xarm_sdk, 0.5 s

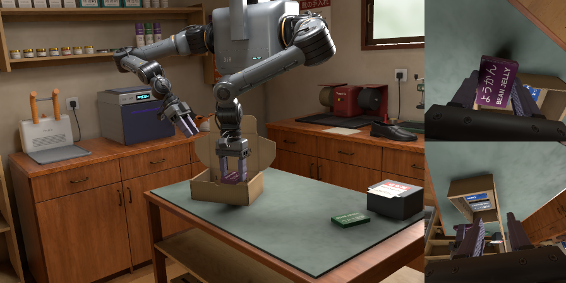R 291 -123 1052, -8 57 -82, -98 -18 -2, 40. L 416 139 950, 0 0 -100, 9 -100 0, 54. Base. Camera 1471 839 1359, -79 -58 -22, -58 81 -7
right.set_servo_cartesian([291.2, -123.4, 1051.9, -178.5, 35.0, -79.0])
right.set_gripper_position(363)
left.set_servo_cartesian([416.5, 138.9, 950.1, -180.0, -0.3, 5.1])
left.set_gripper_position(492)
base.move(0.0, 0.0, 0.0)

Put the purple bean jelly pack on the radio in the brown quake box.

right.set_servo_cartesian([291.2, -123.5, 1052.0, -178.5, 35.0, -79.0])
left.set_servo_cartesian([353.6, 21.1, 951.5, -180.3, 0.2, 9.7])
left.set_gripper_position(468)
base.move(-0.1, -0.1, 0.0)
